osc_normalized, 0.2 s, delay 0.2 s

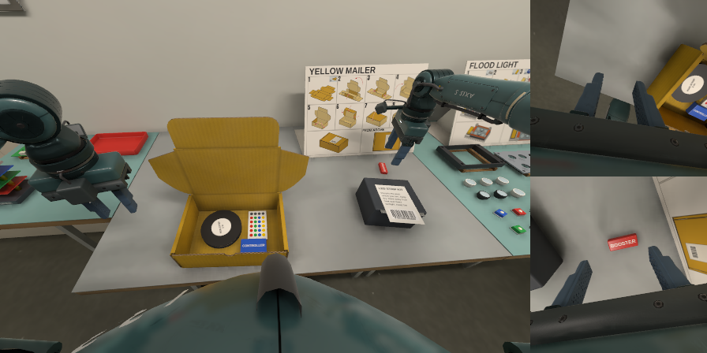R 608 -376 878, -2 -1 -100, 99 -17 -2, 76. L 318 311 940, 1 1 -100, 32 -95 -1, 40. Base. Head 3 46. Camera 110 4 1261, 70 3 -72, 5 -100 0

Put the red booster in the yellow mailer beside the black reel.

[0.014, -0.004, -0.105, 0.000, 0.000, 0.000, -0.38, 0.000, 0.000, 0.000, 0.000, 0.000, 0.000, 0.27, 0.000, 0.000, 0.000, 0.000, 0.000]
